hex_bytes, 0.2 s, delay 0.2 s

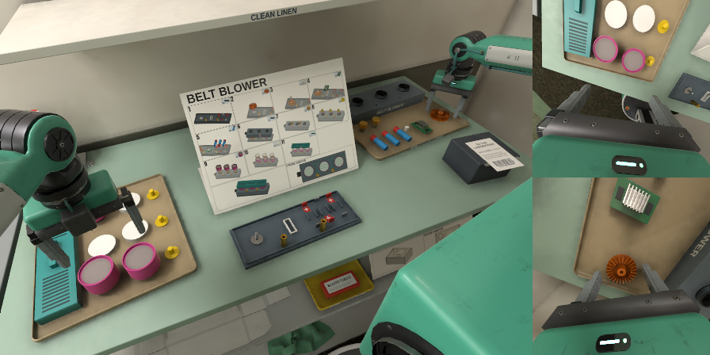R 558 581 883, 0 100 -1, -85 1 52, 75. L -286 423 289, 0 100 0, 85 0 52, 110. Base. Camera 610, -3 70 71, 100 4 0

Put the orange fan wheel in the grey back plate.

801801809800800800517800800800800800800000800800800
